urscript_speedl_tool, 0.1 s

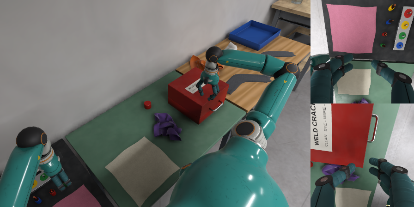R 243 739 800, 0 100 -1, 81 0 -59, 29, tips 0 -24 145, 12 23 147, -12 22 146. L -350 710 346, 1 100 0, -68 1 73, 39, tips 0 29 146, 12 -28 147, -12 -28 147. Base. Camera 948, -2 70 71, 100 2 0

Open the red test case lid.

speedl(in_tool([0.179, 0.145, 0.005, -0.01, -0.01, 0.43]), a=5) # right
rq_move(195) # right
set_thumb([0.000, 0.000, 0.000]) # right
set_index([0.000, 0.000, 0.000]) # right
set_middle([0.000, 0.000, 0.000]) # right
speedl(in_tool([0.000, 0.000, 0.000, 0.00, 0.00, 0.00]), a=5) # left
rq_move(174) # left
set_thumb([0.000, 0.000, 0.000]) # left
set_index([0.000, 0.000, 0.000]) # left
set_middle([0.000, 0.000, 0.000]) # left
set_base([0.000, 0.000, 0.00])
